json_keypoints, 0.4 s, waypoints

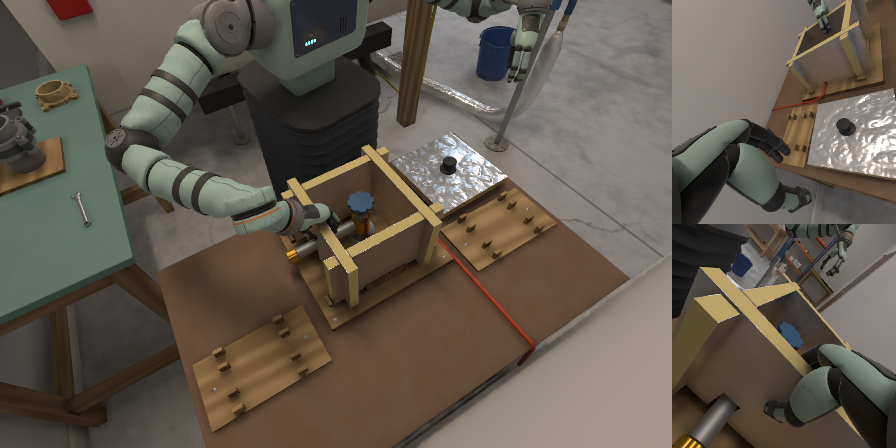R 442 -295 131, 0 6 -100, 15 99 6, 18, tips 12 25 104, 18 55 106, 2 55 106. L 437 282 248, 0 0 -100, -67 74 0, 43, tips 13 -12 105, 17 -67 106, 3 -67 106. Base. Camera 800 -486 725, -49 32 -81, 62 79 -6
{"right": {"points": [442.2, -302.0, 250.4, 439.6, -313.3, 129.5, 445.2, -276.1, 131.7], "thumb": [12.2, 24.8, 104.5], "index": [18.1, 55.1, 106.3], "middle": [2.3, 55.0, 106.3]}, "left": {"points": [437.7, 282.2, 367.8, 416.1, 305.7, 247.9, 458.5, 258.9, 247.7], "thumb": [12.6, -11.7, 104.6], "index": [17.3, -67.4, 105.9], "middle": [3.1, -67.4, 105.5]}, "base": [0.0, 0.0, 0.000]}

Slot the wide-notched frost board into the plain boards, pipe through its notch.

{"right": {"points": [442.3, -302.5, 249.7, 439.2, -317.3, 128.6, 445.9, -272.9, 131.3], "thumb": [12.4, 21.1, 104.5], "index": [18.1, 59.8, 106.3], "middle": [2.3, 59.9, 106.3]}, "left": {"points": [437.7, 194.0, 350.3, 420.8, 225.2, 230.2, 455.3, 162.2, 230.5], "thumb": [12.7, -7.2, 104.5], "index": [17.2, -71.5, 105.8], "middle": [3.1, -72.1, 105.5]}}
